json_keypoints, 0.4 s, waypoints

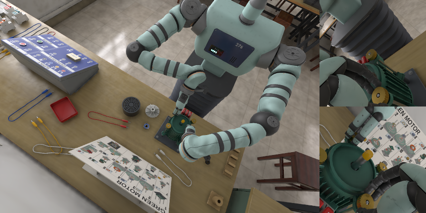R 370 -46 975, 0 1 -100, 100 0 0, 22, tips 14 22 104, 20 55 104, 5 56 105. L 466 49 975, -1 0 -100, 97 26 -1, 24, tips 11 -21 104, 20 -57 105, 4 -57 104. Base. Camera 748 -48 1659, -45 -11 -89, -51 85 15
{"right": {"points": [369.9, -47.0, 1094.6, 348.9, -46.3, 974.6, 390.5, -46.4, 974.6], "thumb": [13.8, 21.7, 103.8], "index": [19.8, 55.5, 104.4], "middle": [4.7, 56.2, 104.5]}, "left": {"points": [467.1, 49.7, 1095.1, 487.4, 55.0, 975.0, 445.3, 43.9, 975.2], "thumb": [11.3, -20.6, 104.3], "index": [20.4, -56.6, 104.6], "middle": [4.4, -56.9, 104.0]}, "base": [0.0, 0.0, 0.000]}

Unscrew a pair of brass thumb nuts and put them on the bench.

{"right": {"points": [370.1, -46.4, 1094.7, 349.6, -46.3, 974.7, 390.4, -46.3, 974.7], "thumb": [12.8, 19.6, 104.0], "index": [19.7, 54.5, 105.2], "middle": [5.7, 53.1, 104.5]}, "left": {"points": [466.8, 48.9, 1094.9, 483.4, 54.0, 974.9, 449.1, 44.9, 975.0], "thumb": [12.3, -25.6, 104.3], "index": [20.4, -52.7, 105.1], "middle": [5.4, -54.9, 105.0]}, "base": [0.4, 0.1, 0.000]}
